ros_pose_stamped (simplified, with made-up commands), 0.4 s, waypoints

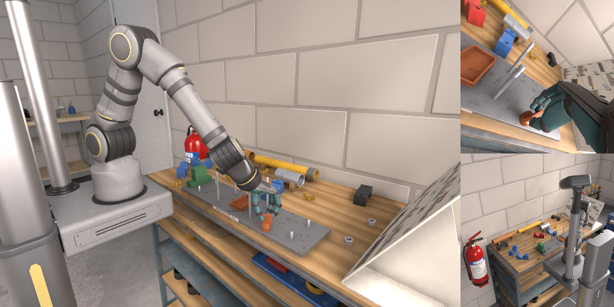R 315 -333 67, 0 1 -100, 94 -34 -1, 13, tips 5 26 104, 18 49 105, 5 54 106. Base. Camera -130 -712 411, 63 72 -28, 75 -66 -4
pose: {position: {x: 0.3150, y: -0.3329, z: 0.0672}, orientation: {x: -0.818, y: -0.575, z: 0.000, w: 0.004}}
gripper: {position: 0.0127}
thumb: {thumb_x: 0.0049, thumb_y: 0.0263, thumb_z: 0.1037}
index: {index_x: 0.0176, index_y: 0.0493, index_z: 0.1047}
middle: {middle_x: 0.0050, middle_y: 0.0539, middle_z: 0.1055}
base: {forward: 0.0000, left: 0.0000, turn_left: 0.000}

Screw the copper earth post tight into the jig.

pose: {position: {x: 0.3142, y: -0.3347, z: 0.0668}, orientation: {x: -0.820, y: -0.573, z: 0.002, w: 0.003}}
gripper: {position: 0.0195}
thumb: {thumb_x: 0.0128, thumb_y: 0.0234, thumb_z: 0.1047}
index: {index_x: 0.0176, index_y: 0.0552, index_z: 0.1053}
middle: {middle_x: 0.0041, middle_y: 0.0560, middle_z: 0.1054}
base: {forward: -0.0001, left: -0.0003, turn_left: -0.001}
